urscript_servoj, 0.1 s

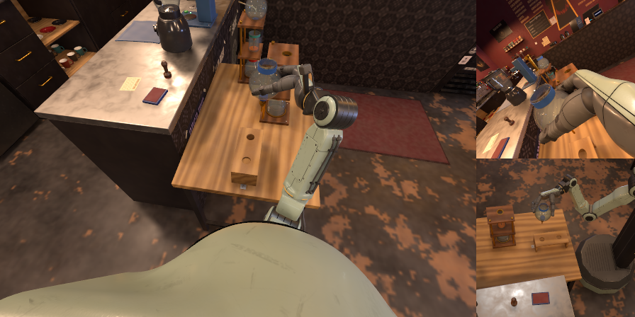R joints 11 28 125 44 -90 56, 657 100 353, 23 89 -40, 97 -25 -1, 97, tips 19 -2 150, 26 115 152, 4 113 150, -16 113 145. Torso joints 506. Camera 99 21 735, 55 17 -82, 29 -96 0
servoj([0.1985, 0.4869, 2.1895, 0.7763, -1.5699, 0.9832])
rq_move(40)
set_thumb([0.019, -0.002, 0.150])
set_index([0.026, 0.115, 0.152])
set_middle([0.004, 0.113, 0.150])
set_ring([-0.016, 0.113, 0.145])
set_torso([0.506])

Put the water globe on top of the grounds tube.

servoj([0.1466, 0.5735, 2.1475, 0.6102, -1.5542, 1.0718])
rq_move(72)
set_thumb([0.020, 0.011, 0.152])
set_index([0.027, 0.111, 0.153])
set_middle([0.005, 0.104, 0.150])
set_ring([-0.016, 0.113, 0.146])
